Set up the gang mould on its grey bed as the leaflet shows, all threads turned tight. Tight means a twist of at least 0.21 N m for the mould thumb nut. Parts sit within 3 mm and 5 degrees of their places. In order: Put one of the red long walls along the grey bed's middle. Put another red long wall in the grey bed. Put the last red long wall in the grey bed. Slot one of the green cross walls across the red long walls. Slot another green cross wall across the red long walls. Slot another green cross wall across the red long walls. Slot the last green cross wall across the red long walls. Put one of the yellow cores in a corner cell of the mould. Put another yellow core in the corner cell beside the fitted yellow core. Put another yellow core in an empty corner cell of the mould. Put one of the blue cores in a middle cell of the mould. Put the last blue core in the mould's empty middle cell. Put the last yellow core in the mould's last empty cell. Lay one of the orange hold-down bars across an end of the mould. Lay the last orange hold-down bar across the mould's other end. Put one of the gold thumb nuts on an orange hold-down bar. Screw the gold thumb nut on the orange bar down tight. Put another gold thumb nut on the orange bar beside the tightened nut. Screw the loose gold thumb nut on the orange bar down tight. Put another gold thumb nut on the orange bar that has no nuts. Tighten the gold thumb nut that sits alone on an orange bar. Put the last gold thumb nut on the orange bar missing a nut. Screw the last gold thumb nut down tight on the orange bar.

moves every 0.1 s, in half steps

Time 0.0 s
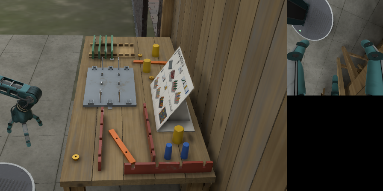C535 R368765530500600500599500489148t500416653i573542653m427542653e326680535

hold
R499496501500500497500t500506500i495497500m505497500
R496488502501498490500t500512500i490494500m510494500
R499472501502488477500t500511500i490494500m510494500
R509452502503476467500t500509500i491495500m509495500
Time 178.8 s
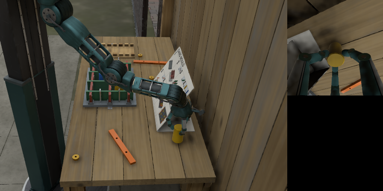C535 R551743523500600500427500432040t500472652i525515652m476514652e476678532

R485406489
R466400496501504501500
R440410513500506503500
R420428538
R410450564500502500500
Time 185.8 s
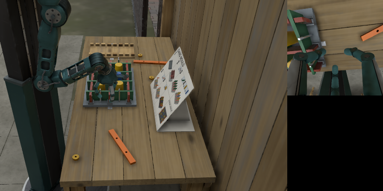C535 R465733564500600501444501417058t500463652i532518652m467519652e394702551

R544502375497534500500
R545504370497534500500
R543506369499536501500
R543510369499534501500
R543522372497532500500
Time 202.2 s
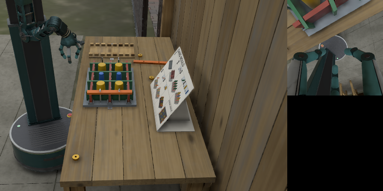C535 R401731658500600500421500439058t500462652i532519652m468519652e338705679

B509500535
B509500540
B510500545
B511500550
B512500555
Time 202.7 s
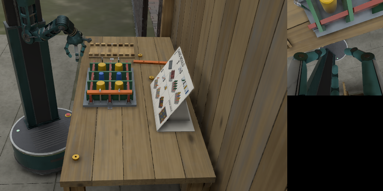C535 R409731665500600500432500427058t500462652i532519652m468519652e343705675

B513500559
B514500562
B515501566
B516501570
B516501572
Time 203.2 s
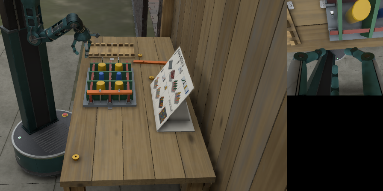C535 R418731677500600500452500412058t500462652i532519652m468519652e351705671

B517501574
B518501577
B518501580
R501500501 B518501582
B519501584
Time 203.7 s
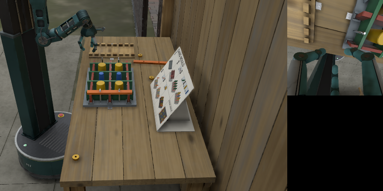C535 R425731695500600500480500402058t500462652i532519652m468519652e363705669

B519501585
R500500500 B519502586
B519502587
B520502586
B520502585
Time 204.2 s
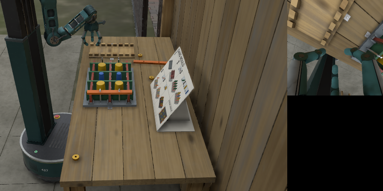C535 R425731715500600500513500401058t500462652i532519652m468519652e375705671

B519502585
B519502584
B519502583
B519502581
B518502580
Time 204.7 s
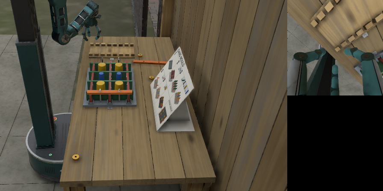C535 R420731734500600500543500410058t500462652i532519652m468519652e386705676

B517502577
B517502575
B516502572
B516502569
B515501566
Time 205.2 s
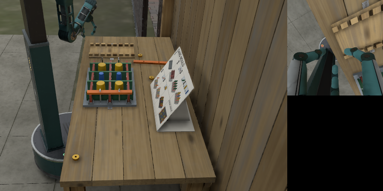C535 R410731749500600500567500426058t500462652i532519652m468519652e394705684

B514501561
B513501559
B512501556
B511501551
B510501546
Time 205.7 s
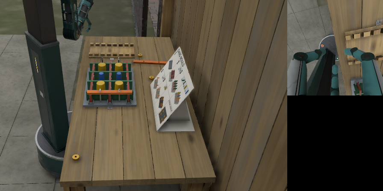C535 R401731758500600500581500441058t500462652i532519652m468519652e399705691

B510501542
B509501538
B507501532
B505501527
R501500499 B504501522
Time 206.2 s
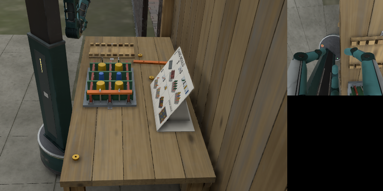C535 R394731762500600500588500452058t500462652i532519652m468519652e401705696

B504501518
B503501512
B501501506
hold
hold
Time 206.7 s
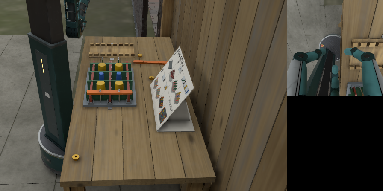C535 R393731763500600500589500454058t500462652i532519652m468519652e401705697

R519500491501506499500 B500500500
R546500482503512500500
R574500472504522501500
R595498464506532500500
R611500455503542497500
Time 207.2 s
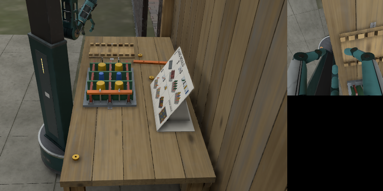C535 R411731756500600503578502437058t500462652i532519652m468519652e397704692

R621500453500550497500
R624500453499556499500
R627500453500562497500
R627500453500566497500
R625500452499568499500
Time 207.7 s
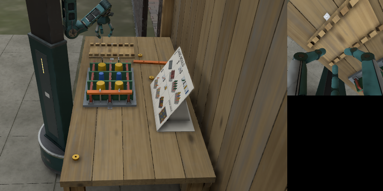C535 R444731743502600503533503406058t500462652i532519652m468519652e396705698

R625500452499570499500
R627500453499572499500
R627500453499572499500
R627500453499572499500
R627500453499570499500
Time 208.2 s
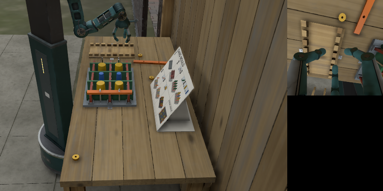C535 R478732730502600501467502406058t500462652i532519652m468519652e411704703

R627502453500568500500
R627506453500564500500
R625512454499562499500
R624524456499556499500
R618538459500550500500
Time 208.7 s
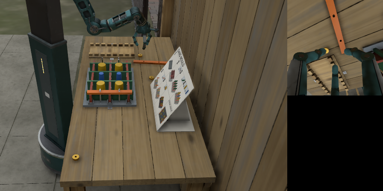C535 R511736717500600501422501438058t500462652i532519652m468519652e432699703

R599556466500538500500
R571568475499526499500
R538564488499514499500
R514548499
R503526503
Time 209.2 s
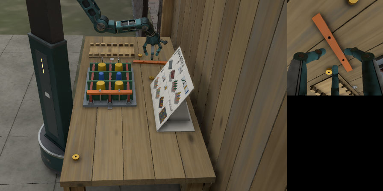C535 R524751713499600500412500452058t500462652i532519652m468519652e443694702

hold
hold
hold
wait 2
R500506497
R501512496500502500500
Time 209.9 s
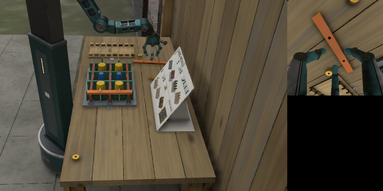C535 R524752713500600500413500451058t500462652i532519652m468519652e442694702

R500518497
R500520500
R500522500
R500524500
R500522500
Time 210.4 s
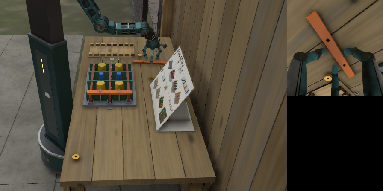C535 R524758712500600500412500452058t500462652i532519652m468519652e443694702

R500518500
R500514500
R500510500
R500506500
hold
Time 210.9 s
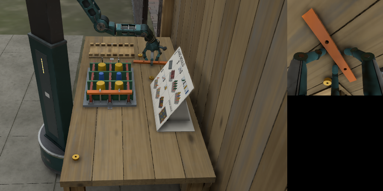C535 R524761712500600500412500452058t500462652i532519652m468519652e443694702

hold
R500500500
R500498500
hold
hold
R497498500
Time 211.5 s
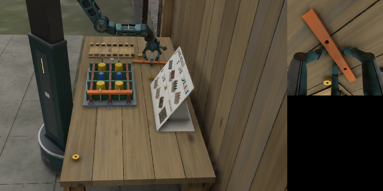C535 R524761712500600500412500452058t500462652i532519652m468519652e443694702

hold
R500500500
hold
Rt500506500i492495500m505497500
Ri494496502
Ri493496502
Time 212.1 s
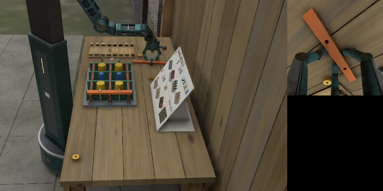C535 R524761712500600500412500452049t500467652i528516653m471517652e443694702

Rt500502500i492496500
Ri492495500
Ri491495499
Ri490494498
Ri489494497
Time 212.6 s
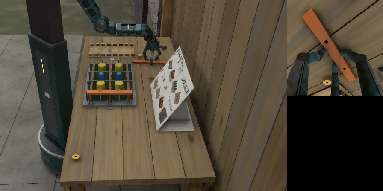C535 R524760712500600500412500452042t500468652i520512654m472516652e443694702

Rt500502500m501499500
hold
Rt500503501m503499501
Rt500504500
Rm504498500
R500498500
R499478499
R494454497
